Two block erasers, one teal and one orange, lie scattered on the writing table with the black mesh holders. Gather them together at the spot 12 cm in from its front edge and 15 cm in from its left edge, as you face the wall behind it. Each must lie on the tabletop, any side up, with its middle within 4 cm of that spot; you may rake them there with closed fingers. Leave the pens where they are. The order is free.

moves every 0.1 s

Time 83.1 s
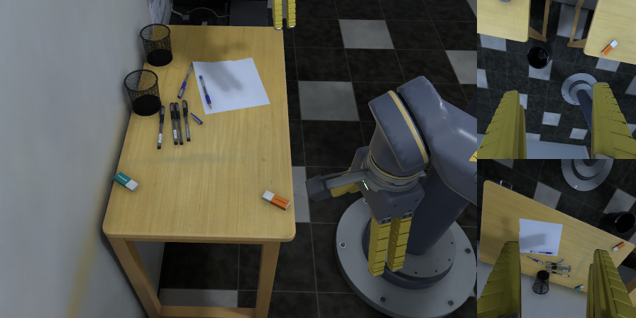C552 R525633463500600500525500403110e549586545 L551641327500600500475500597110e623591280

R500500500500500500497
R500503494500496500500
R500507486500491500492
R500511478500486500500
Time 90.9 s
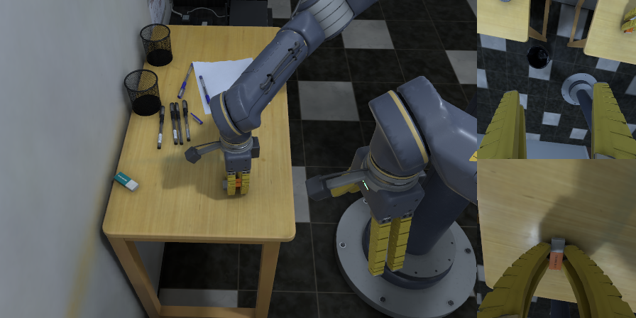C552 R503697387500600500489500599021e553631457 L551641327500600500475500597110e623591280

hold
hold
hold
hold
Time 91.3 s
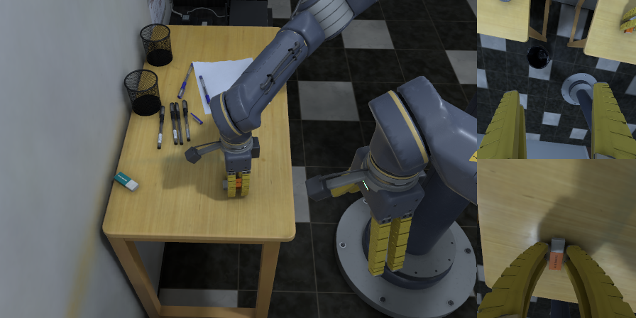C552 R503697388500600500489500599030e553631457 L551641327500600500475500597110e623591280

R499486500
R497474500500500501504
R488471501499499506500
R479478503498499511511
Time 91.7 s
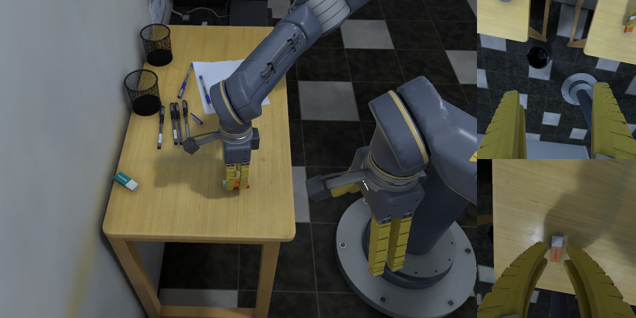C552 R501689388496600499488500599030e551629460 L551641327500600500475500597110e623591280

R470488504498499514500
R466497503497498516509
R465502503497498517500
R465502503497498518506
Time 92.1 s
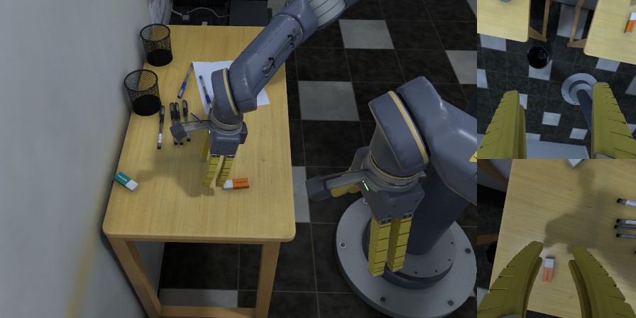C552 R487686389474596495486501599048e549629464 L551641327500600500475500597110e623591280

R465502503497498518500
R465502504497498518506
R465502504496499518500
R465502503496498519506
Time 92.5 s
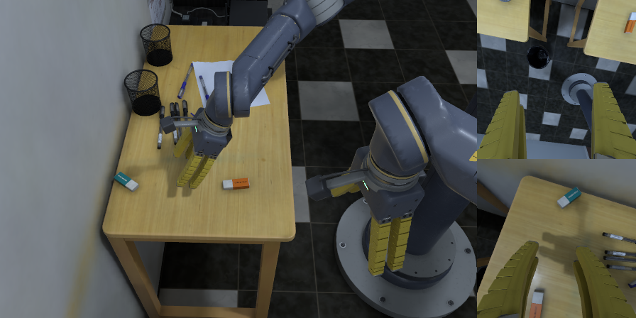C552 R472687390451586490483502599062e549629467 L551641327500600500475500597110e623591280

R465502503497498519500
R465502504497498518506
R465501504496498518500
R465501504496499519506
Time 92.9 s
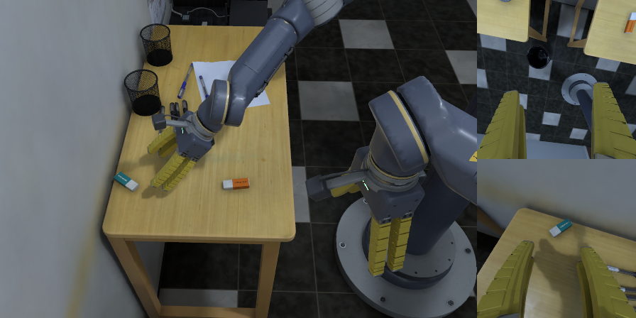C552 R458688391433572486480501598076e549629468 L551641327500600500475500597110e623591280

R465501504497499519500
R467501503497498518500
R473501502497498515500
R481501502498499511500
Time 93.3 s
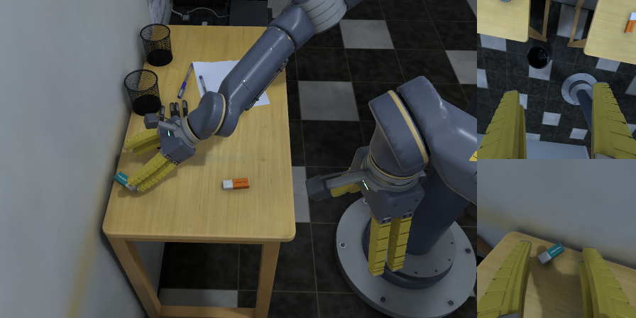C552 R442688393416550481478500598083e550629461 L551641327500600500475500597110e623591280

R490500501499499506500
R497500501500500502503
R500500500500500501500
R500501499
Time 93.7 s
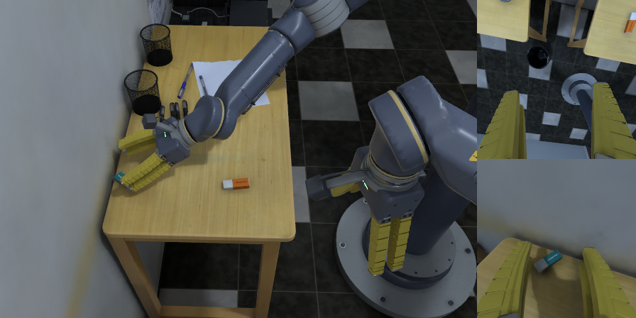C552 R440688393413545480477500597083e551629459 L551641327500600500475500597110e623591280

hold
hold
hold
R500504498
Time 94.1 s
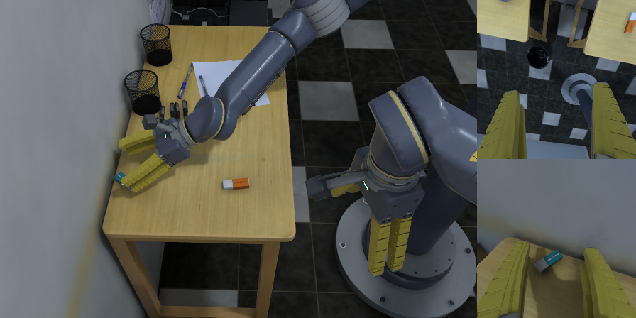C552 R440688393413545480477500597086e551629458 L551641327500600500475500597110e623591280

R499508496
R499511496
R499512497
R499510499
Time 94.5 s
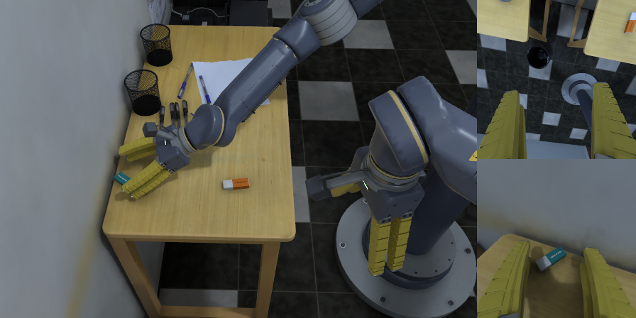C552 R439693392413545479477500597086e553628450 L551641327500600500475500597110e623591280

R499506500
R498503503
R498502505
R500501508500501499500
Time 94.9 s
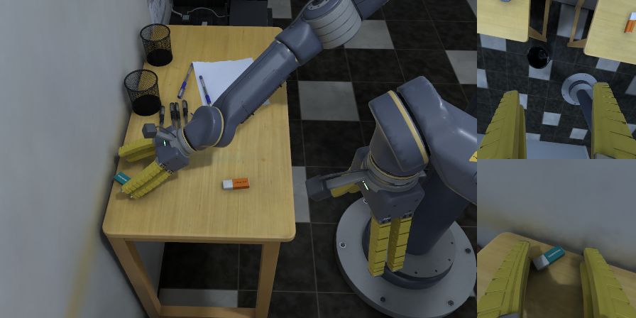C552 R439694393413545480477500597086e554626445 L551641327500600500475500597110e623591280

R502501511
R502500513500502499500
R504500513501502498500
R505500514501501497500
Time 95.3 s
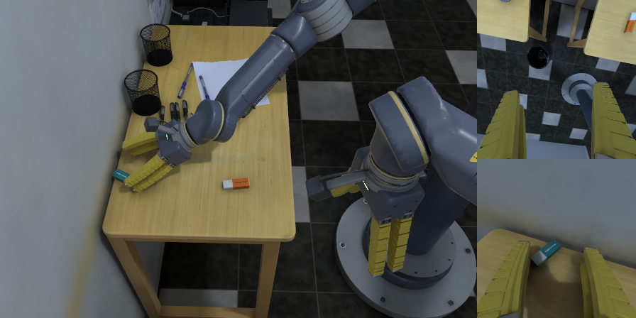C552 R440694398414548483480500598086e552630457 L551641327500600500475500597110e623591280

R504500516500502496500
R503501516500502496500
R502501515501502496500
R501501516501502497500
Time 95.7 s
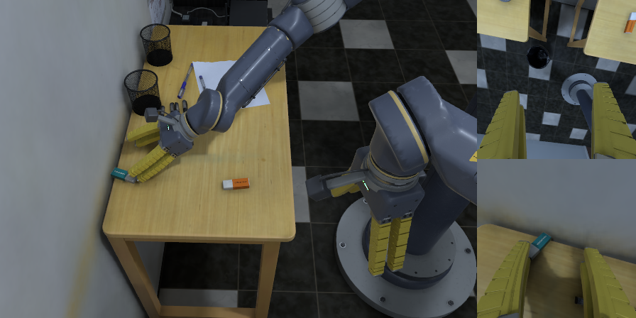C552 R441695405416553486483500599086e551632467 L551641327500600500475500597110e623591280

R501500513500502498500
R501500508
hold
hold
hold
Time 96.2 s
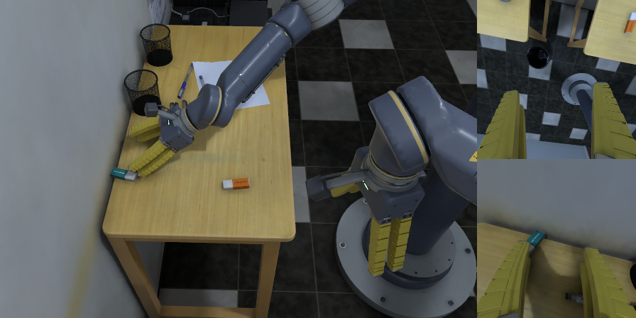C552 R441695408417554487484500599086e550632471 L551641327500600500475500597110e623591280

R501499494
R501498488500499501500
R499498483
R495500483500499502500
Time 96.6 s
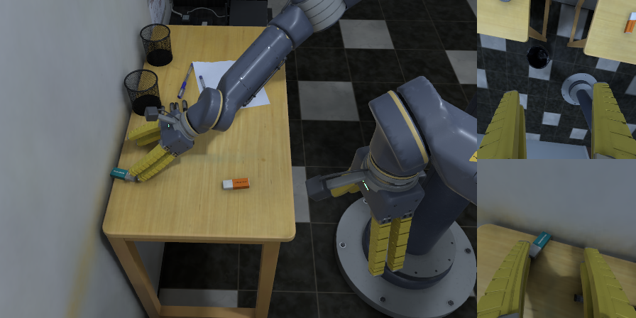C552 R441694404416553486483500599086e551631466 L551641327500600500475500597110e623591280

R491500484500499503500
R488500488500499502500
R489499493
R493499497500500501500
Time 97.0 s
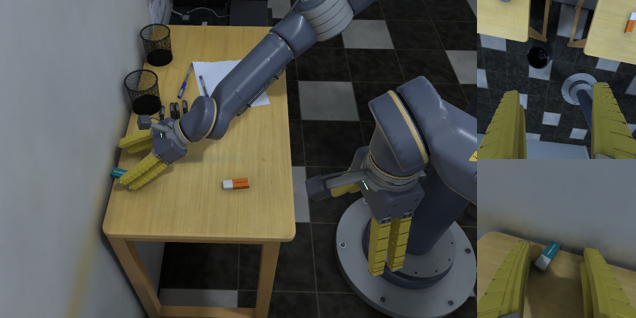C552 R437694399415551484482500598086e551626451 L551641327500600500475500597110e623591280

R497500500
R499500500
hold
R500500500500500500460
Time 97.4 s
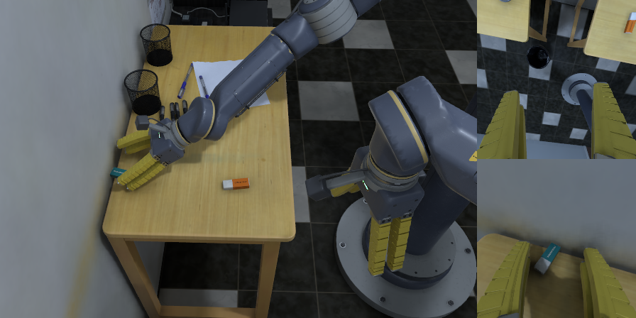C552 R436694398415550484482500598086e552625448 L551641327500600500475500597110e623591280

R500500500500500500460
R500500500500500500460
R500500500
R500500500500500500460
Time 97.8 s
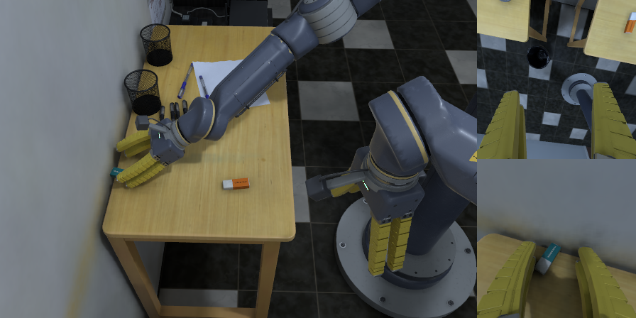C552 R436694398415550484482500598071e552625448 L551641327500600500475500597110e623591280

R500500500500500500460
R500500500500500500466
hold
hold
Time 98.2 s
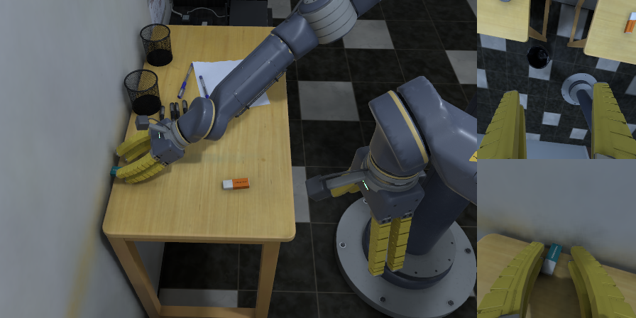C552 R436694398415550484482500598040e552625448 L551641327500600500475500597110e623591280

hold
hold
hold
hold
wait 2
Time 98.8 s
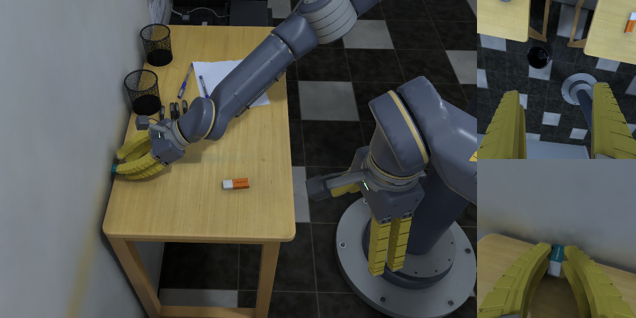C552 R436694398415550484482500598021e552625448 L551641327500600500475500597110e623591280

R504496501
R509491502
R512488503
R514486502
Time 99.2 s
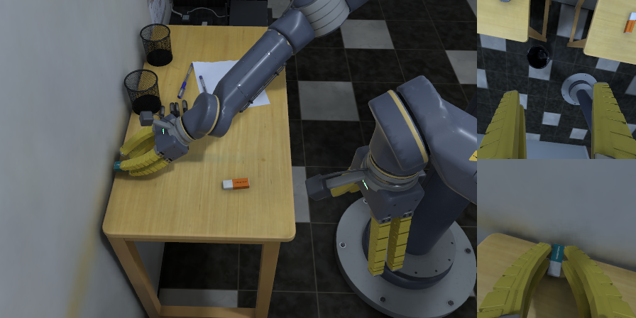C552 R439691399415550485482500598021e550629461 L551641327500600500475500597110e623591280

R513486502
R507492502
hold
hold
